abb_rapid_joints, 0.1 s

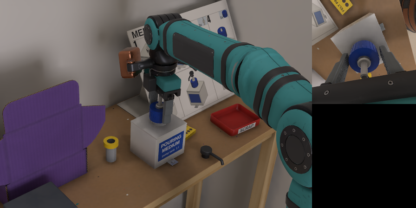R joints 28 5 97 0 78 -94, 627 -306 932, 0 1 -100, -91 42 1, 62. Camera 20 561 1639, 49 -68 -54, -79 -61 5
MoveAbsJ [28.5,4.9,97.1,0.3,78.1,-93.9], vmax, fine, tool0;
g_MoveTo 61.8;

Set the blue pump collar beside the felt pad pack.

MoveAbsJ [28.5,4.9,97.2,0.2,78.0,-59.4], vmax, fine, tool0;
